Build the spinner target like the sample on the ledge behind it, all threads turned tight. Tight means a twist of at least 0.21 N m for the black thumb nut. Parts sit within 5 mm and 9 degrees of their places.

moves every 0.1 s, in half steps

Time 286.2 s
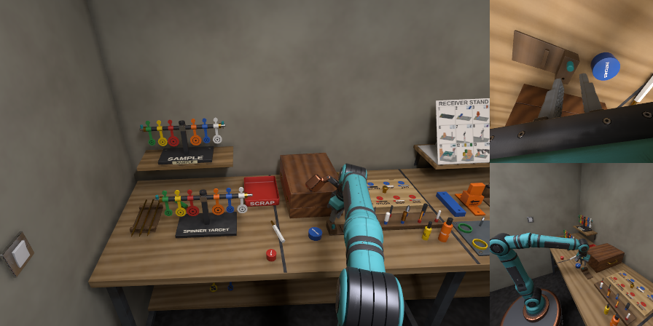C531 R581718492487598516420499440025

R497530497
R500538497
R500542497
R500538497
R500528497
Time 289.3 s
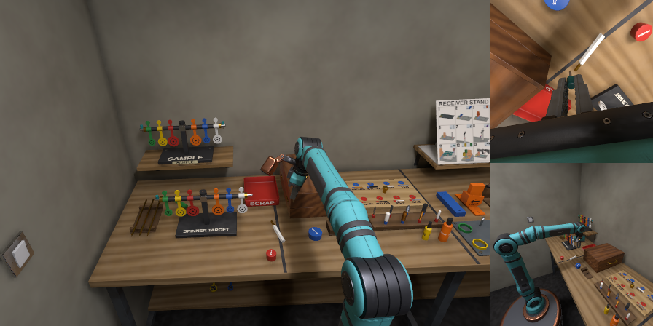C531 R539694501482598509454500411011

R380460522500464503500
R381460523501464501500
R383462522501464501500
R384464521501464501500
R394472520500466503500
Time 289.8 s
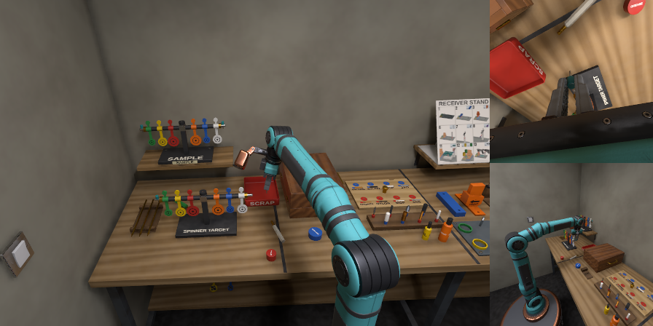C531 R510685507480598504483500401011

R406482518499470501500
R424492514499476501500
R441500510499482501500
R461506505501488501500
R477510502
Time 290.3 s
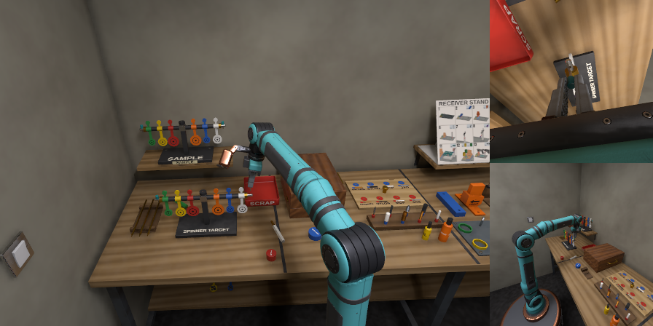C531 R495685510479598500499500400011

R490510501
hold
hold
R500498497
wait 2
R503502497
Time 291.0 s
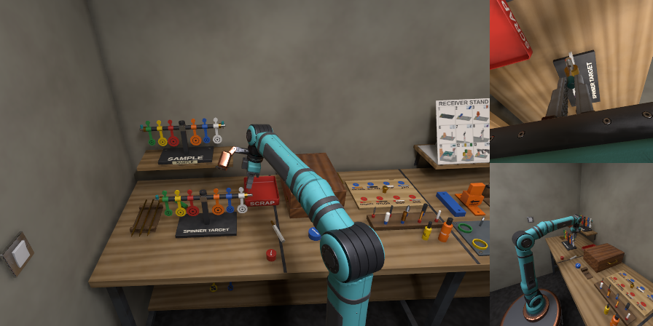C531 R495686510479598500499500400011

R504506496
R504512496
R503514497
R501514499
R501510499
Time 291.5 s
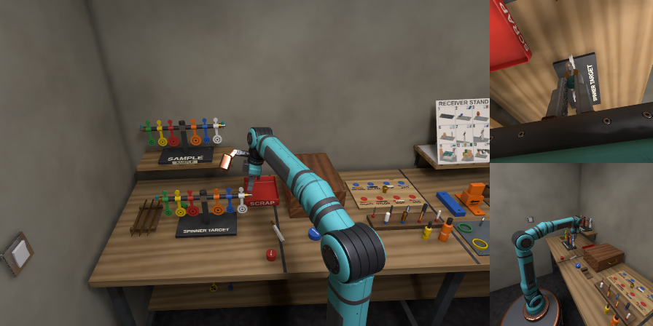C531 R495689510479598500499500400011

hold
hold
hold
hold
hold
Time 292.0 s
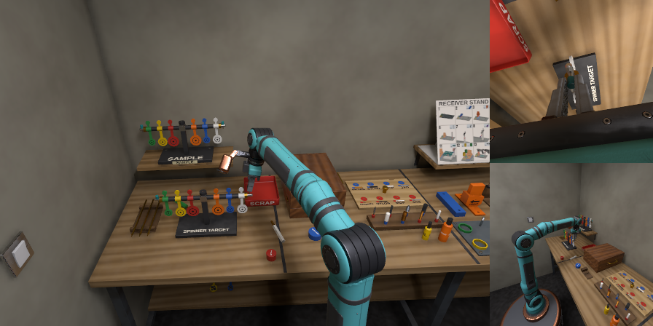C531 R495690510479598500499500400011

hold
hold
hold
R501502499
R503506497
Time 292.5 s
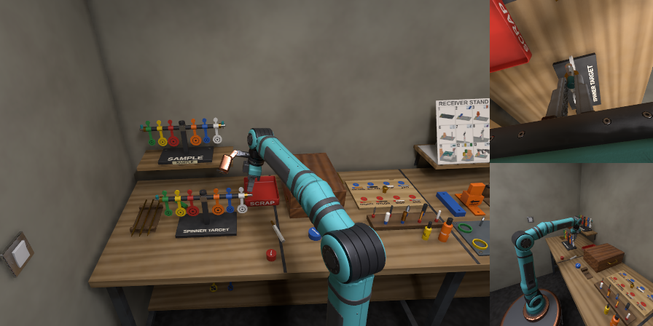C531 R495690510479598500499500400011

R503514497
R501520499
R501520499
R500514497
R500506497
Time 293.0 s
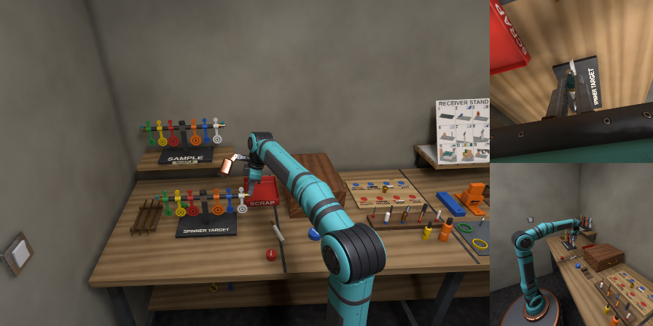C531 R495694510479598500499500400011

hold
hold
R500498497500500500512
hold
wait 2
R501494499
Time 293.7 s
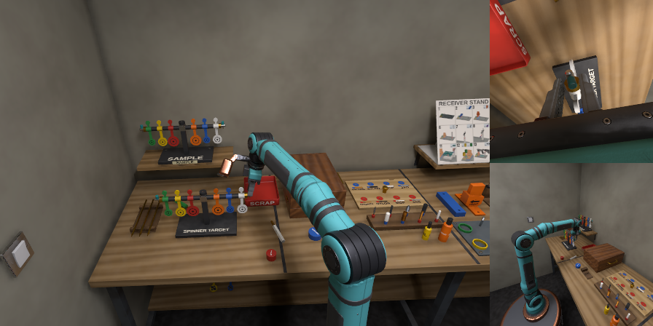C531 R495694510479598500499500400023

R501488499
R504476499
R508464500499500501500
R517456504496502501505
R531456510494506503500
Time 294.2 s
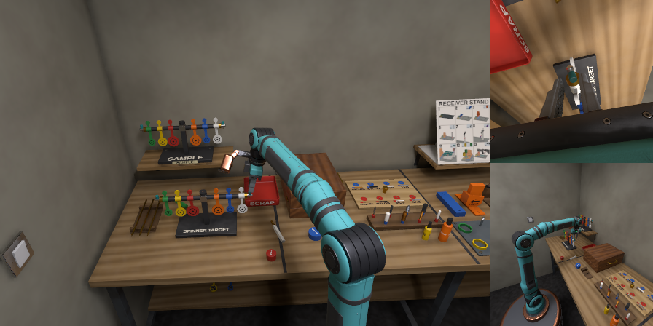C531 R497689510478598499499499400028

R546458518490512504500
R561464526487516506500
R576476537483522508500
R588492544478526509500
R599502551477528510500
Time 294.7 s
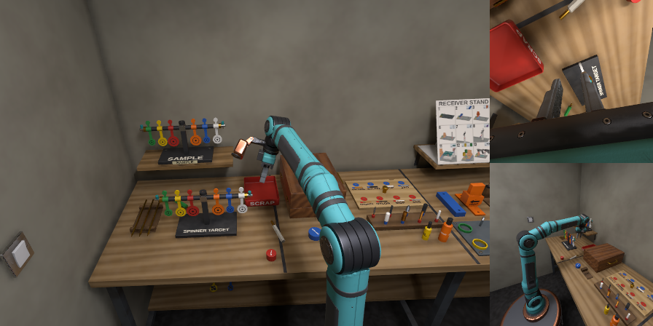C531 R509682516474596493488490401028

R605506551475530511500
R609508553475532511500
R609508550475532511500
R609508550477532513500
R609508550478532512500
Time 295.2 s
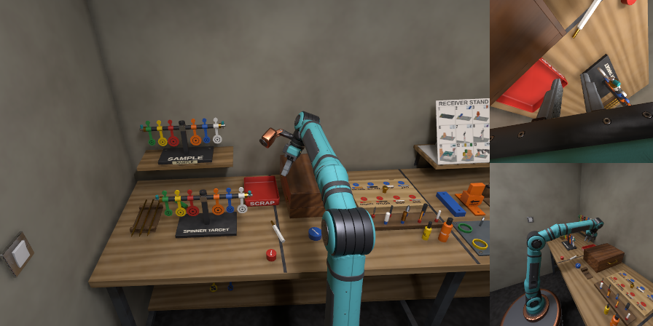C531 R535685529460590482465467412028

R611506548479534513500
R609506547479534513500
R609506547479534516500
R609506547481534515500
R611506548481536515500
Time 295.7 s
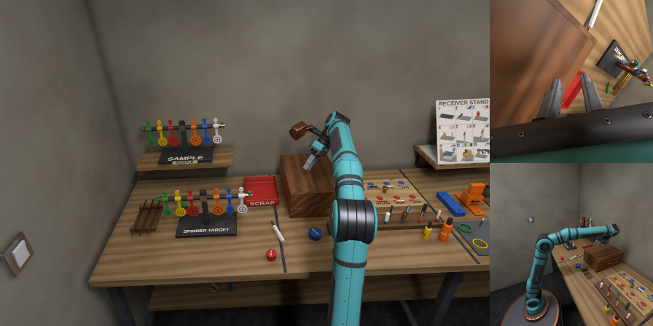C531 R561686541445581481449449431028

R611506546481536515500
R612504547479534516500
R612506547479534516500
R608512545478534514500
R603520542478534514500
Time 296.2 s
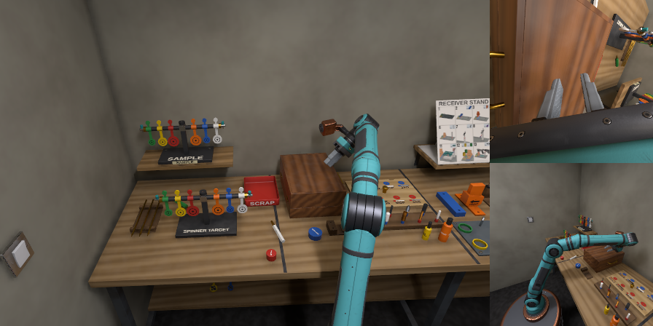C531 R584688551432572485441434454028

R594534539478532517500
R587548537478532517500
R576560531479530519500
R565568525479526519500
R553566517481522517500
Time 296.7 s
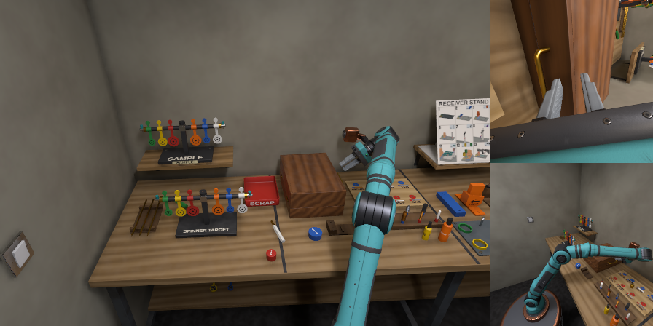C531 R604698559420559492443420481028

R542562514484518515500
R529548509488514511500
R521534505491510508500
R513518502
hold
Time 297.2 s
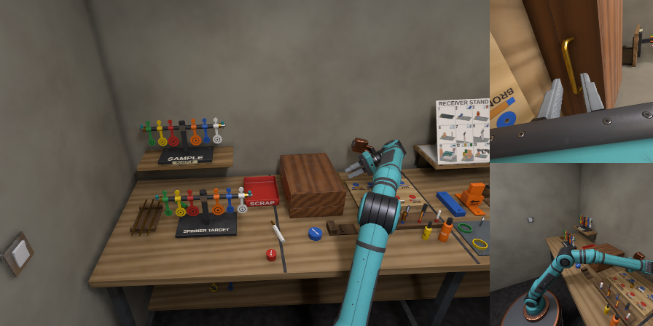C531 R613711563413550497450413498028

R500500497
hold
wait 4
R497496497
hold
hold
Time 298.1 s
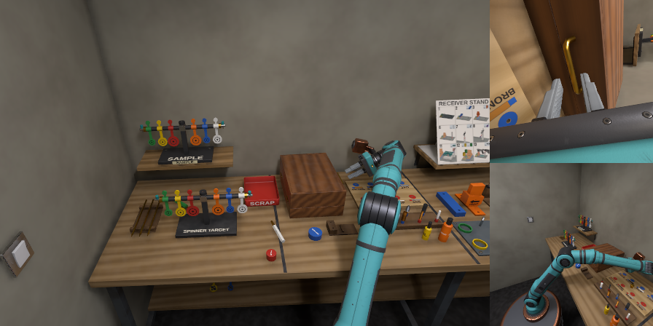C531 R613711562413550497450413498028

hold
R493500498
R485504498
R470512497
R461518495
R456520496
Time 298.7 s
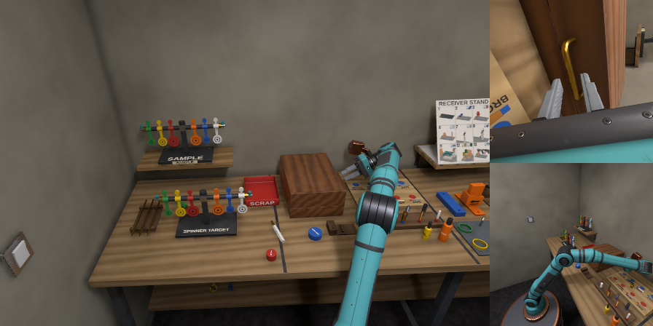C531 R607714562413550497450413498028

R459520496
R470514497
R482508498
R492502497
hold
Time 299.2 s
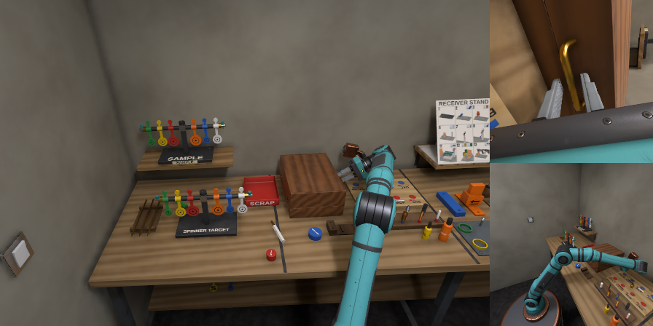C531 R602717562413550497450413498028

hold
R500496497500500500471
hold
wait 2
R500496497
R497488497499500499500
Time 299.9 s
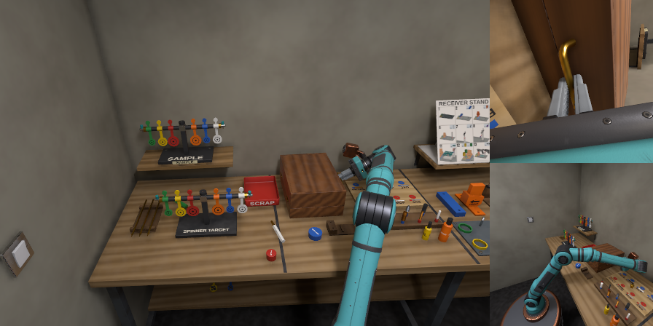C531 R602717562413550496450413498009

R496476498499500496500
R492452497500500492500
R485432498501502489500
R476412497502502487500
R468402497501502486500
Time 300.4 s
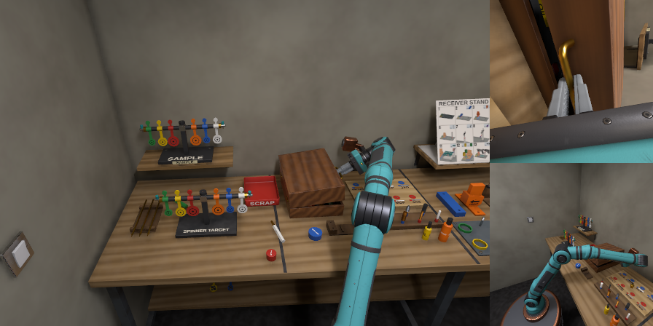C531 R600707562417556497444417498010

R459398496501500483500
R452400495501500483500
R445402496501500483500
R439406495501500483500
R432412494501502483500
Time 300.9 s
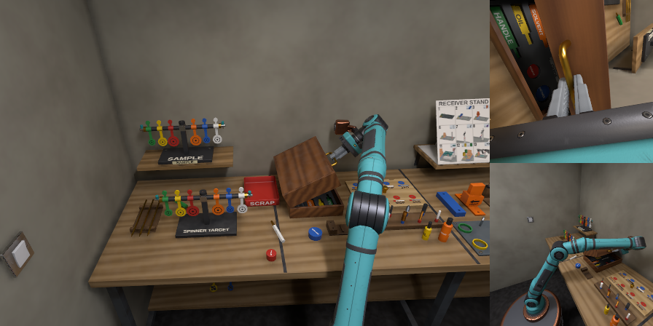C531 R590686562426567496433426498010

R427416493502502485500
R420422494502502485500
R417428494501500483500
R411434494501500483500
R408440494501500483500
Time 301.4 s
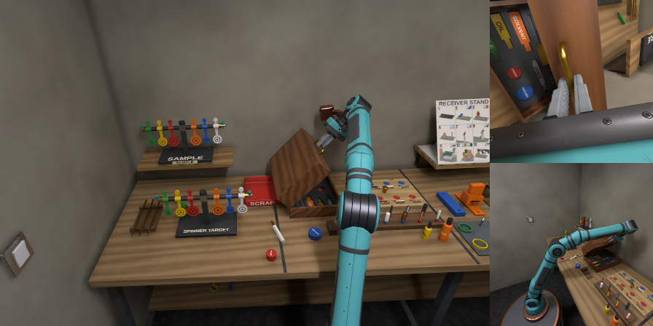C531 R574669561436577497423436497010

R404446492501500483500
R401454492501500483500
R398460492501500483500
R396468492502500482500
R396476492502500485500
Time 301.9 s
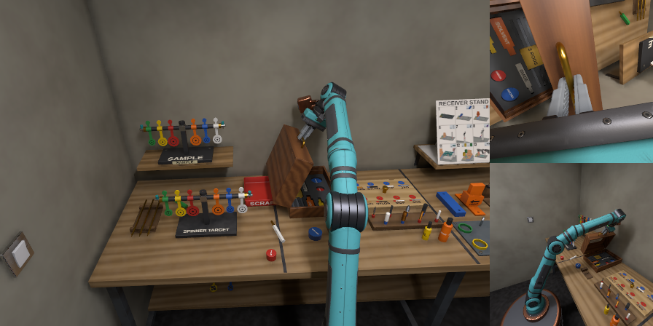C531 R554660561446584497416446497010

R398482492502500485500
R404490492501498486500
R410494492501498486500
R421498493502498487500
R435500494502498490500
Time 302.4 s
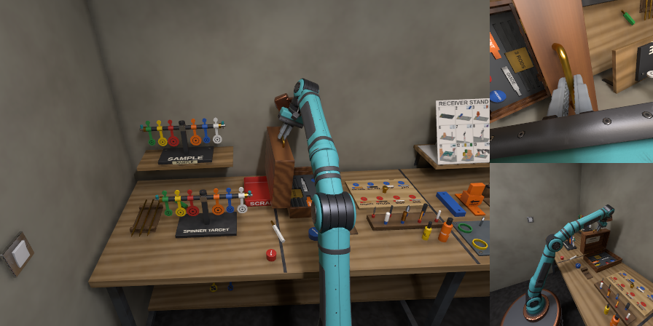C531 R530658560459591498409459497010

R446502494500498492500
R455500495500498494500
R463500495500498494500
R471498494
R479496495500498497500
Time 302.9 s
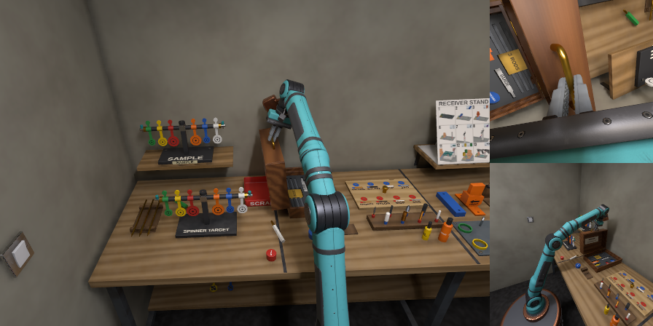C531 R520660559464593498407464497010

R485496495
hold
hold
hold
R499494496500500500518
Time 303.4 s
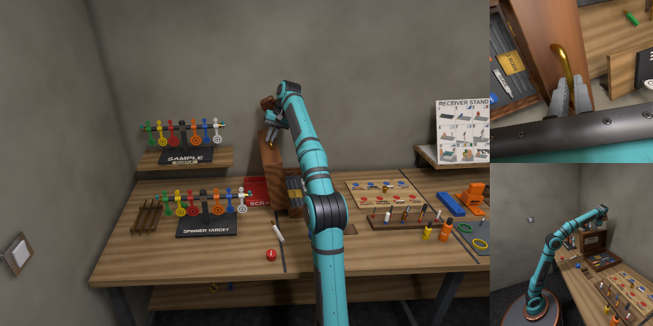C531 R519660559465594498406465497010

hold
hold
hold
hold
R503492497
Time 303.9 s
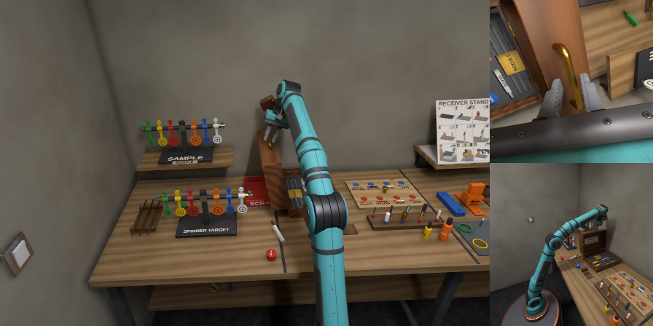C531 R518660559465594498406465497028

R506484497
R509472495
R512464489500500500522
R513456475
R515454460
